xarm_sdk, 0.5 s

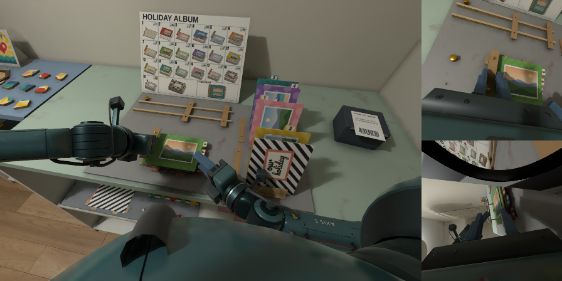R 384 -63 65, 89 41 -17, -9 -21 -97, 38. L 489 70 67, 60 -29 -75, -42 -91 1, 20. Base. Head -14 49. Camera 105 -19 470, 64 -16 -75, -25 -97 0
right.set_servo_cartesian([383.8, -63.1, 64.7, -100.0, -8.4, -63.8])
right.set_gripper_position(296)
left.set_servo_cartesian([489.0, 69.6, 67.5, 179.6, -41.8, -24.8])
left.set_gripper_position(152)
base.move(0.0, 0.0, 0.0)
head.move(-14.2, 48.6)

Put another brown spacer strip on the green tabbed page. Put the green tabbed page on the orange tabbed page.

right.set_servo_cartesian([401.9, -46.5, 109.4, -103.0, -14.5, -58.5])
right.set_gripper_position(178)
left.set_servo_cartesian([488.1, 69.7, 53.7, 179.6, -41.8, -24.8])
left.set_gripper_position(1)
base.move(-0.1, 0.1, 0.0)
head.move(-14.1, 48.5)
